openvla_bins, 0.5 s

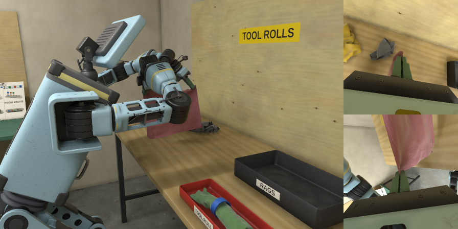R -136 -113 1383, -17 54 83, 32 82 -47, 2. L 111 -154 1500, 64 68 37, 39 13 -91, 2. Base. Camera 501, -2 -97 -24

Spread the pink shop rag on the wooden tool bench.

123 123 132 132 131 133 0 126 131 133 125 131 129 5 128 128 128
